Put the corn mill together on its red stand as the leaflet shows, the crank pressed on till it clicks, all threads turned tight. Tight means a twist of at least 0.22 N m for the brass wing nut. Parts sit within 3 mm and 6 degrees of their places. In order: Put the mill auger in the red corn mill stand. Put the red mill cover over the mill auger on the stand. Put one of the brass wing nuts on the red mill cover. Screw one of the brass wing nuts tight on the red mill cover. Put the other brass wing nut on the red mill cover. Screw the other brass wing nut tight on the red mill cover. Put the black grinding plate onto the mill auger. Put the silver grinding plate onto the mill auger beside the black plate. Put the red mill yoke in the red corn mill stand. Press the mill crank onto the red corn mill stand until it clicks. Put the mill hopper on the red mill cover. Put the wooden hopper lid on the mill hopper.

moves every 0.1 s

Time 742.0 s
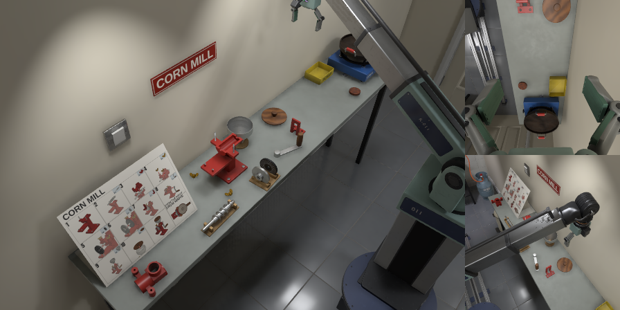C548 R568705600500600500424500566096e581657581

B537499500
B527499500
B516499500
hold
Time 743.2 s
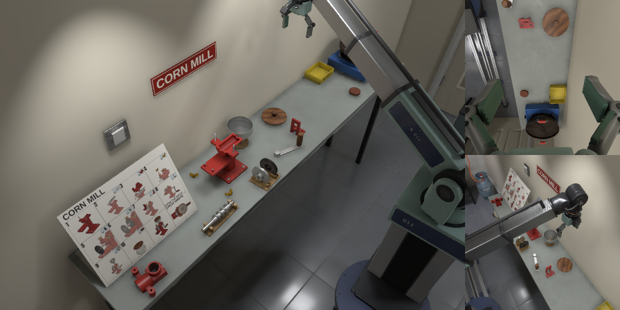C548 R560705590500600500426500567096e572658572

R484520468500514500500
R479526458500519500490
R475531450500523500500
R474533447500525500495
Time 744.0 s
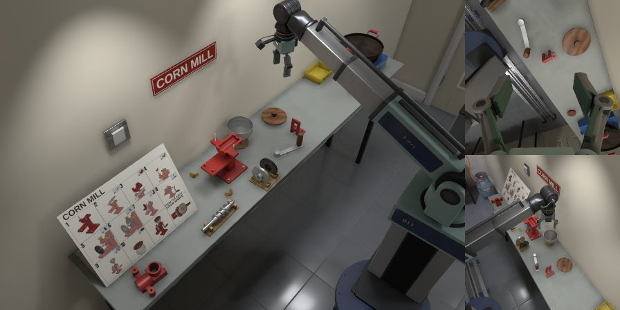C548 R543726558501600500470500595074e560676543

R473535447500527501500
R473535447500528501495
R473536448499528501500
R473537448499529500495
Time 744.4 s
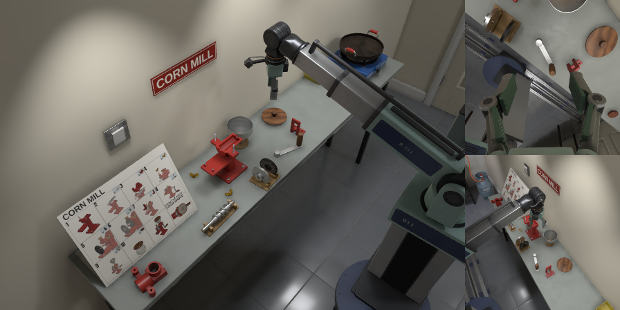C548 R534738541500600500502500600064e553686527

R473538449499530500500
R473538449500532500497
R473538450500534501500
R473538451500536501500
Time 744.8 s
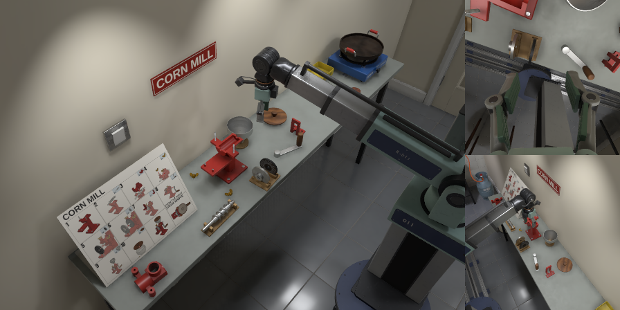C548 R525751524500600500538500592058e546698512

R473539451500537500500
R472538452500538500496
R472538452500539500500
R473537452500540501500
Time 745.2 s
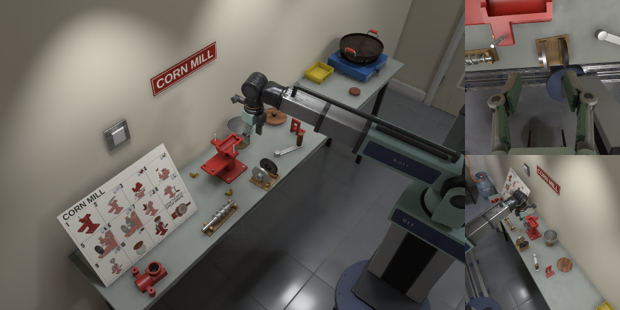C548 R515764508501600501574499567054e538709497

R473537452499541501500
R473537453499541501500
R473537453499541500500
R473537454500541500497
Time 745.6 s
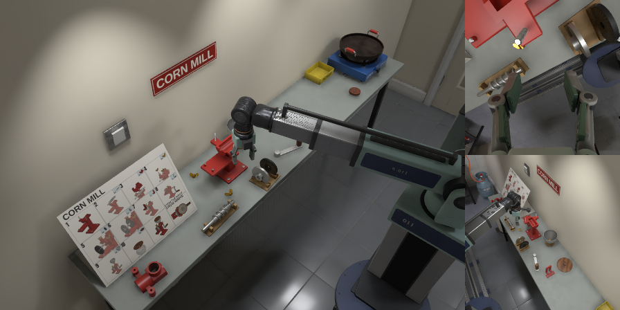C548 R506776492500600500597500526054e530720484

R473536454500541500500
R473536454500541501500
R473536454500541501500
R474536454500541501500
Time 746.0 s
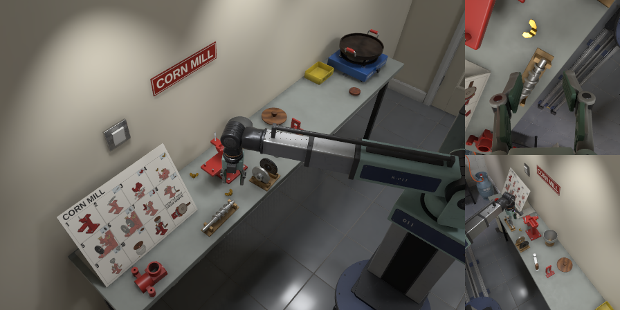C548 R497789476500600501598500479051e522730471

R474535455500540500500
R476532458499538500500
R480526466499531500500
R486519476499523501500
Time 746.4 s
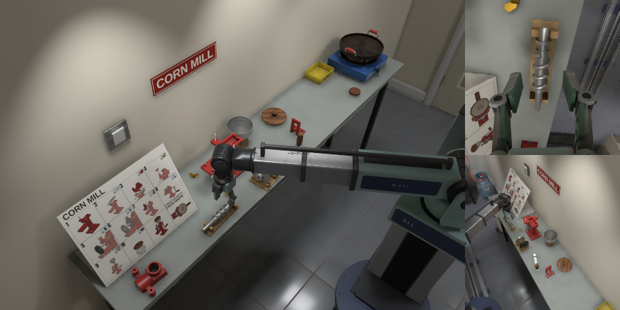C548 R489799463501600500581500441052e514740459

R492511487500513501500
hold
R499501498500502500500
hold
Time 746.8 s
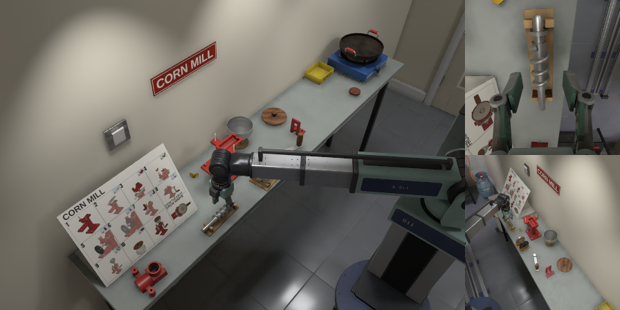C548 R488801461500600500576500435051e512742456

hold
hold
R497506500
R495512500
R495520499500501500500
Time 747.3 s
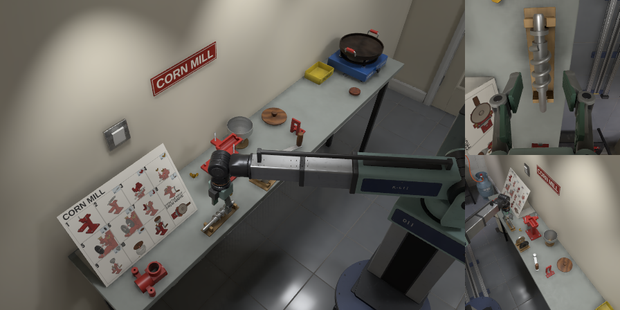C548 R487803461500600500576500435051e512744456

R497525499
R499524500
R499519500
R500511500
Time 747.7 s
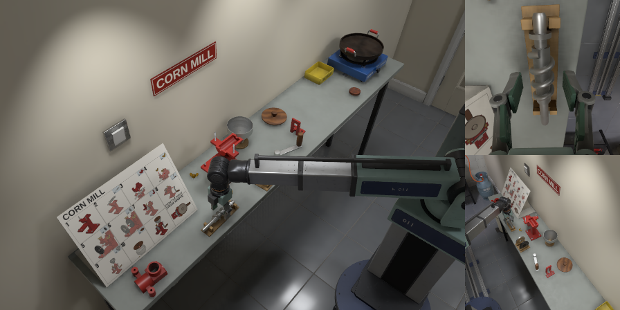C548 R486811460500600500575500434051e511750456

R500505500
hold
R500500500500500500460
R500500500500500500460
R500500500500500500460
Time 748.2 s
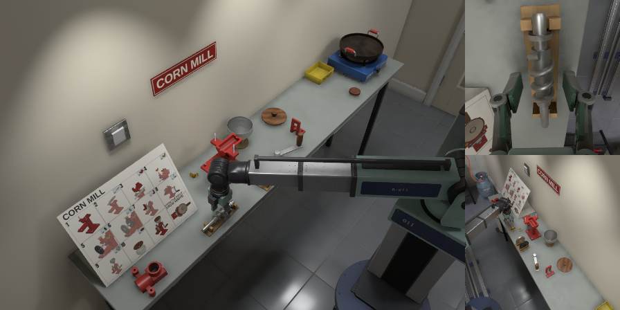C548 R486812460500600500575500434050e511751456

R500500500500500500460
R500500500500500500466
hold
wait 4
R500491500
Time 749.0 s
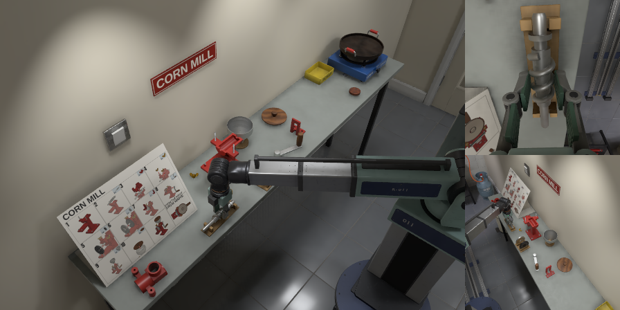C548 R486812460500600500575500434030e511751456

R500480502
R497465509
R494453519
R490446528
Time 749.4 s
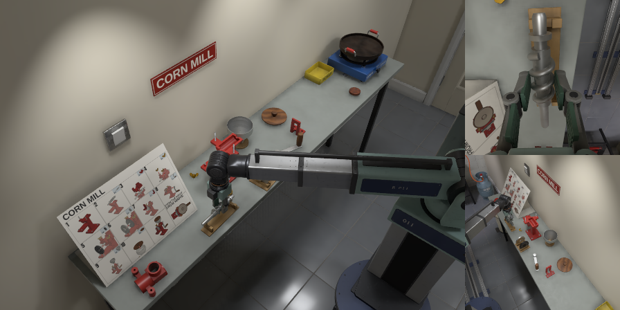C548 R486803463500600500575500434030e510743458

R489443532
R488442535
R488442536
R490443538
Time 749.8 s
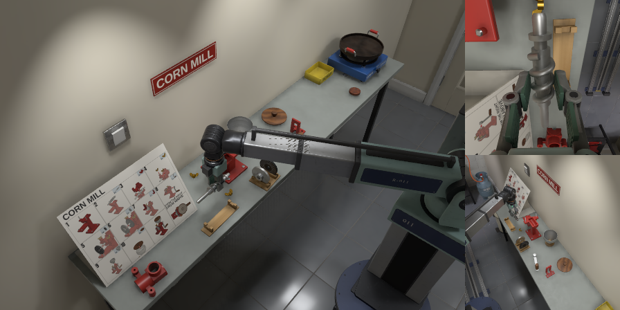C548 R482784474500600500575500434030e506727468

R492445540500501500500
R496448543
R500452548
R508460552
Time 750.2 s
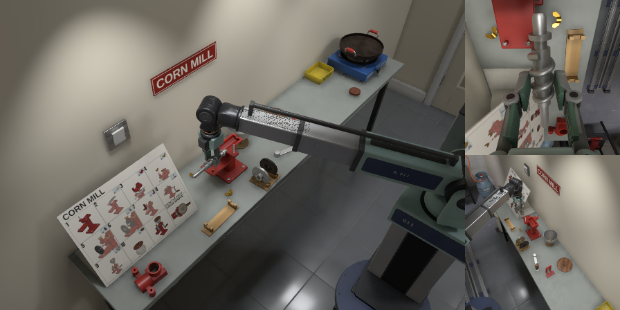C548 R480766488500600500575500434030e503712481

R517471556
R525484558
R529497557
R530513551500501500500
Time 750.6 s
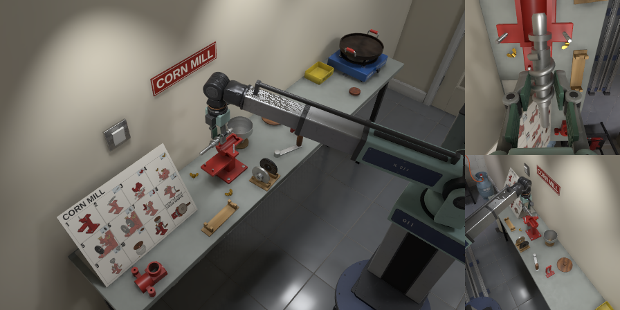C548 R487759507500600500575500433030e509706498

R528526542
R520531528
R512529516
R505519506
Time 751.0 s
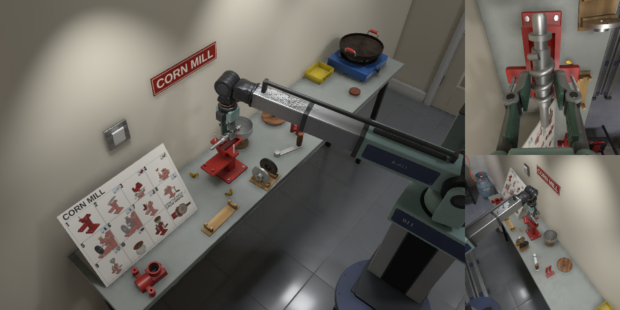C548 R494768519500600499574500433030e516714507

hold
hold
hold
hold
R500503500500501500500
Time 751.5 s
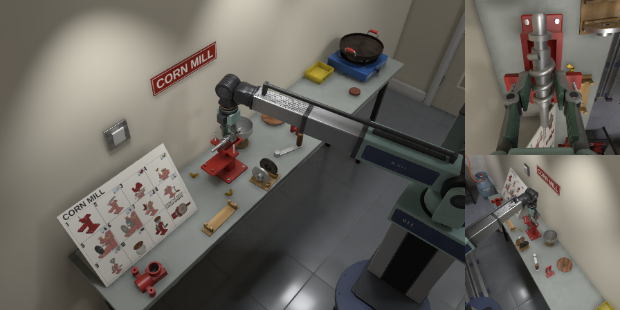C548 R495771519500600500574500433030e517716508

R501508500
R501512500501501500500
R501513500
R500511499
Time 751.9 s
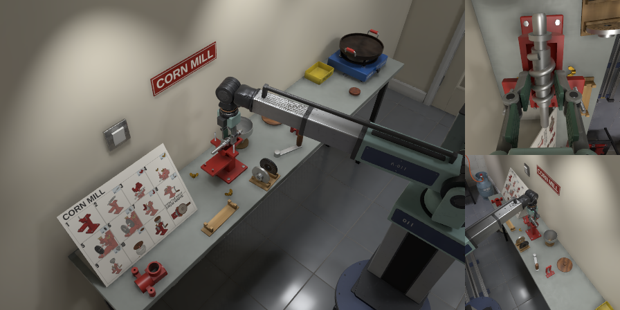C548 R495775519500600500573500432030e517719507

R500508500
R500504500
hold
hold
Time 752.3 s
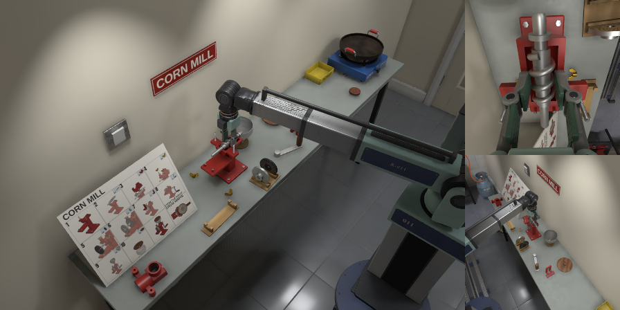C548 R495777519500600501573500432030e517722507

hold
R500500500500500500510
hold
hold
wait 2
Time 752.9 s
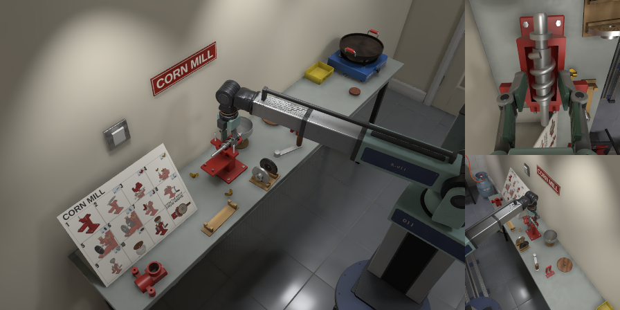C548 R495777519500600501573500432040e517722507

hold
R500494500
R501485500
R505473496
R513464490
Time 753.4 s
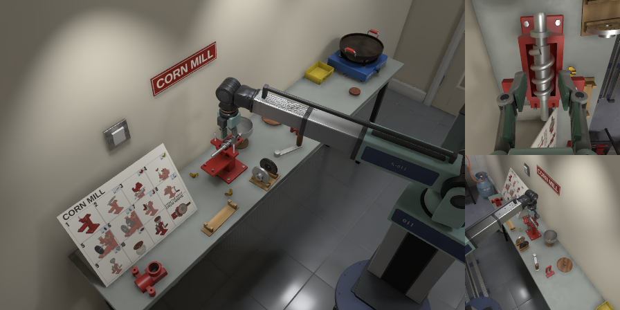C548 R495773519500600501573500432040e517718507

R523467481
R533479473
R539499466
R541516463
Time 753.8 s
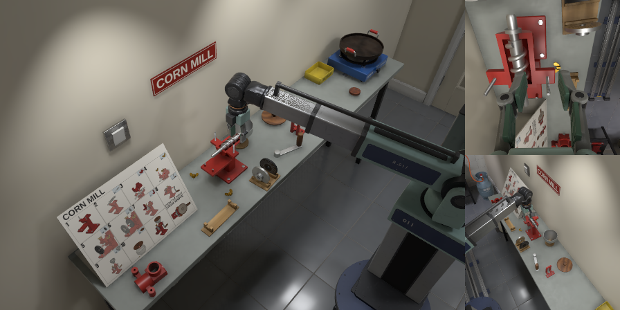C548 R504765511500600501573501432040e527711500

R541528461
R539534461
R535533465
R528527472
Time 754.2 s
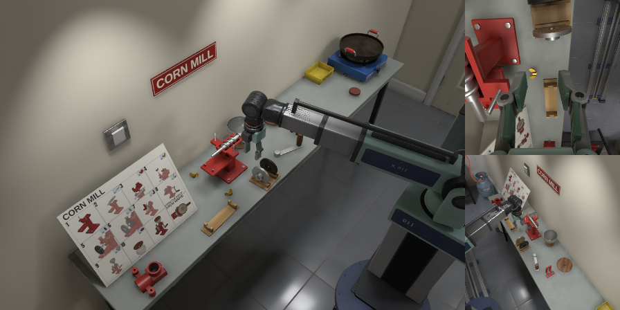C548 R518775498500600501573500432040e540720487

R518518482
R509510491
hold
hold
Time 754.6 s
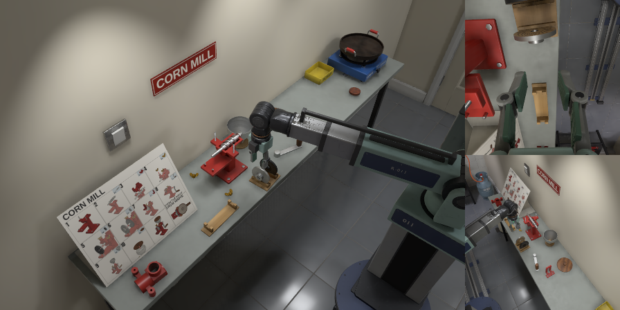C548 R522780494500600501573500432040e545724483

hold
B499500500
B493500500
B486501500
B485501500
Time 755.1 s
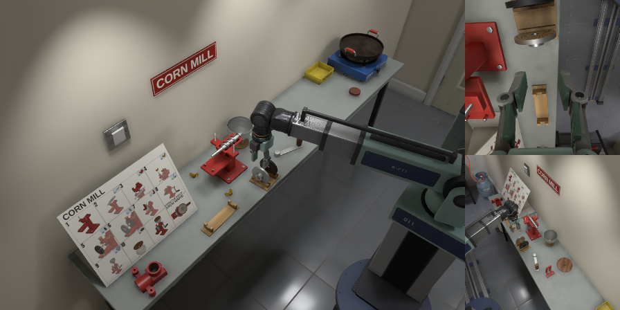C548 R524780496500600501573500432040e547724485

hold
hold
hold
hold
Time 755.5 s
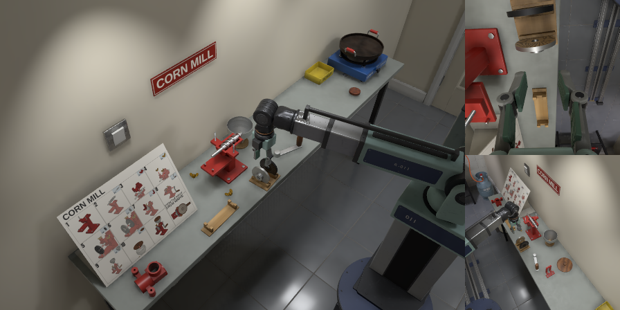C548 R525780497500600501573500432040e548724487

hold
hold
hold
R492502492500500500503
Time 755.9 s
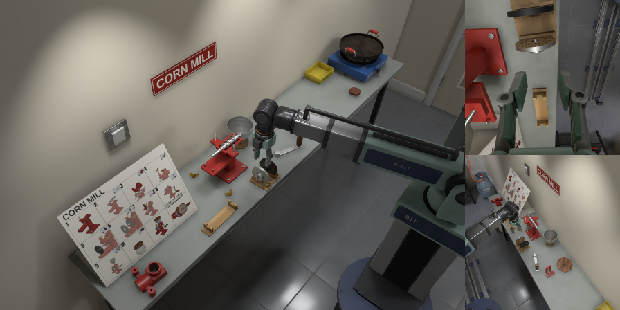C548 R525780497500600501573500432040e548724487

R483504483500500500506
R470507470500501500500
R460509461500501500508
R455511455
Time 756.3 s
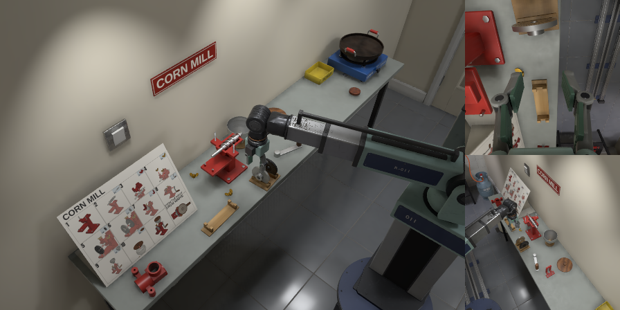C548 R517782489500600501573500431051e541726480

R452511452500501500504
R452511451
R452511452499502500504
R452511452
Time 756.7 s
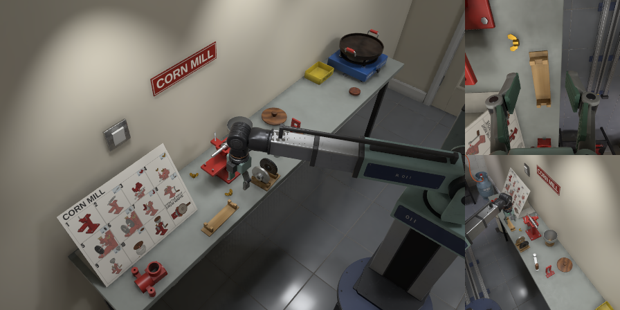C548 R501786473501600501572500431060e525729467

R452511452499501501504
R452511451500501501500
R452512451500501501504
R452511452500501500500
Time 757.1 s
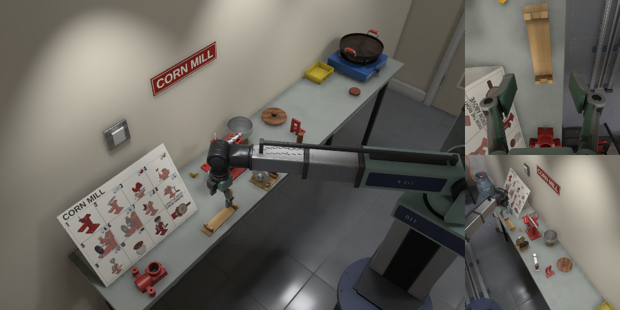C548 R485789457500600501571500430068e510732453

R452511453
R452511453499501500503
R453511453499501500505
R453511453
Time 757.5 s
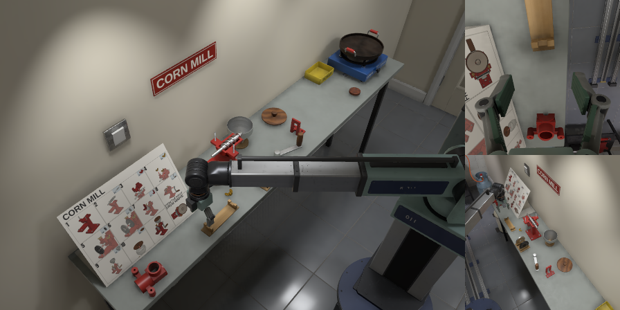C548 R469793441501600500570500429073e493735440

R454511453500502501500
R454511453
R455511455
R455510455500501500500
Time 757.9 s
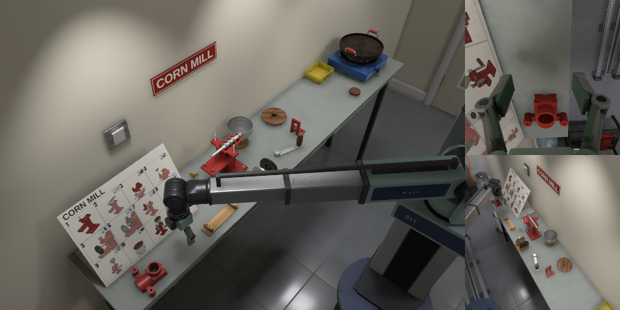C548 R453797426500600501569500428073e478739426

R455510455499501500503
R455510455
R457510457499501500500
R463509463
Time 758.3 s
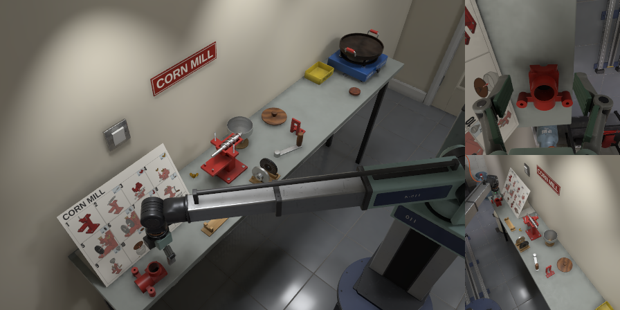C548 R438800411500600500568500427076e463742413

R471507471
R483504483
R492502492
hold
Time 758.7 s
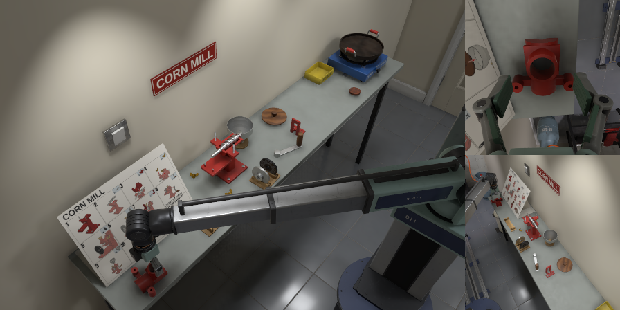C548 R431802403500600500568500427076e455744406

hold
hold
R500510500
R500520501501501501500
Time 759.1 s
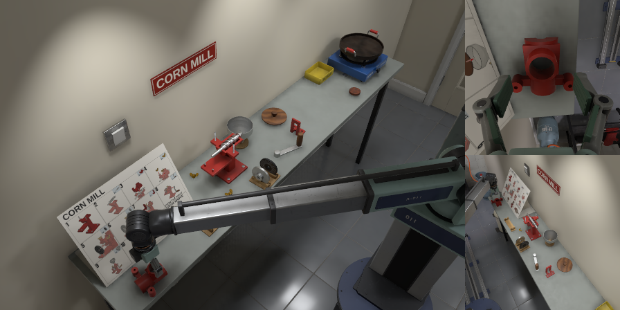C548 R430804403500600500568500427076e455744406

R500531501
R500534500
R500531500500500500500
R500525500
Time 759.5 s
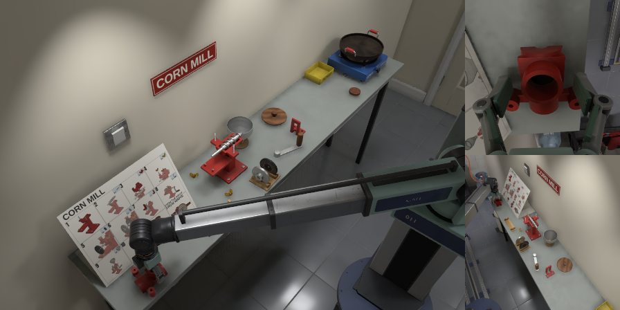C548 R431814403500600501567501426076e455754406

R500515500
R500507500
hold
R500500500500500500460
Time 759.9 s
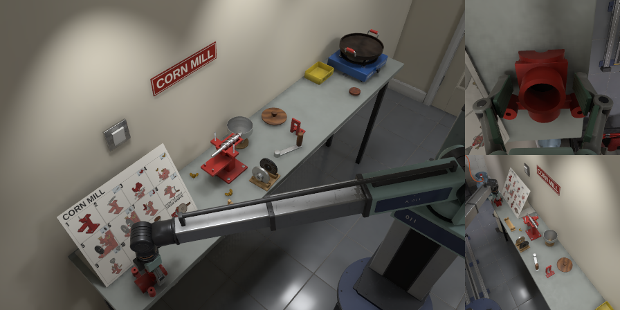C548 R430817403500600500567500426076e455757406

R500500500500500500460
R500500500500500500460
R500500500500500500460
R500500500500500500490
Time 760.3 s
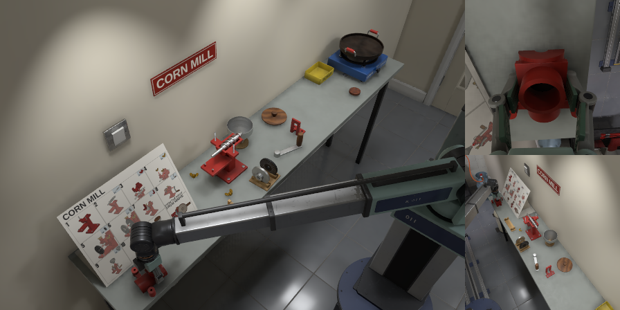C548 R430817403500600500567500426053e455757406

R500500500500500500490
R500500500500500500490
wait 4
R501491502
R504481506
R511472520
R520468535
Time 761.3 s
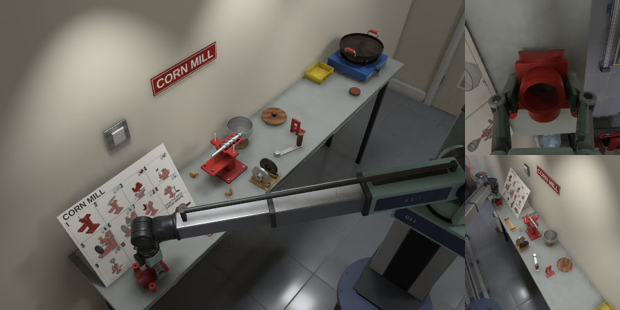C548 R432812406500600501567501426053e456753408

R526467547
R529468552
R531470553500499500500
R531471554
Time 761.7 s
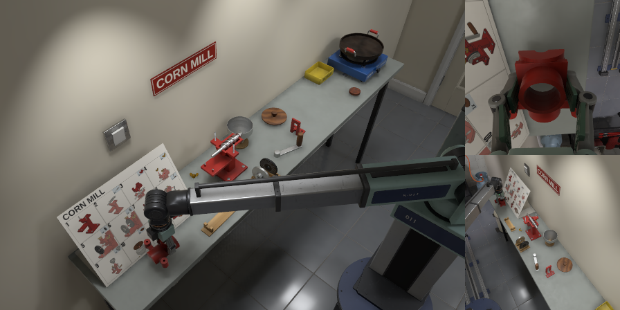C548 R442802424500600500568500427053e466744422

R531471554500499500500
R530471554
R530471554
R531470554500499500500
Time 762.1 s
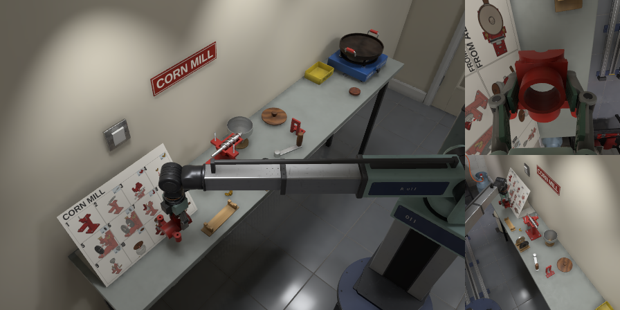C548 R452792442500600500568500427053e476736439

R531471554
R530470555
R530470554
R530471554
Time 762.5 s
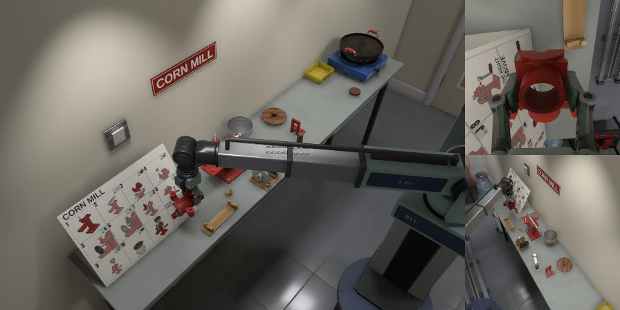C548 R463783460500600500569500427053e486727455

R531470554
R531470554500499500500
R530470554
R530470553
